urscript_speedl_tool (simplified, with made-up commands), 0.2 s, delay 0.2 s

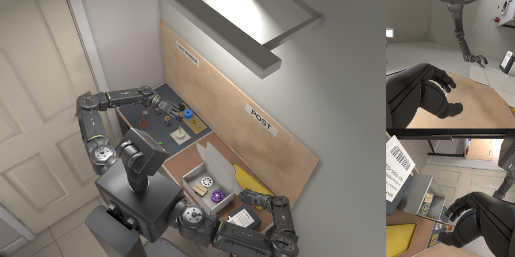R 236 1435 681, -9 64 76, -99 -1 -11, 29, tips 12 18 104, 20 61 105, 5 60 106, -8 34 55, -18 33 50. L -79 1299 1018, 78 61 -12, -36 59 72, 29, tips 13 -19 105, 20 -60 105, 5 -60 105, -8 -33 56, -17 -33 50. Base. Camera 1644, -1 81 59, 100 1 0

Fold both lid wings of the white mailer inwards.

right: speedl(in_tool([0.000, 0.000, 0.000, 0.00, 0.00, 0.00]), a=5)
right: rq_move(163)
right: set_thumb([0.000, 0.000, 0.000])
right: set_index([0.000, 0.000, 0.000])
right: set_middle([0.000, 0.000, 0.000])
right: set_ring([0.000, 0.000, 0.000])
right: set_little([0.000, 0.000, 0.000])
left: speedl(in_tool([0.073, 0.016, 0.181, 0.13, 0.10, 1.20]), a=5)
left: rq_move(162)
left: set_thumb([0.000, 0.000, 0.000])
left: set_index([0.000, 0.000, 0.000])
left: set_middle([0.000, 0.000, 0.000])
left: set_ring([0.000, 0.000, 0.000])
left: set_little([0.000, 0.000, 0.000])
set_base([0.000, 0.000, 0.00])
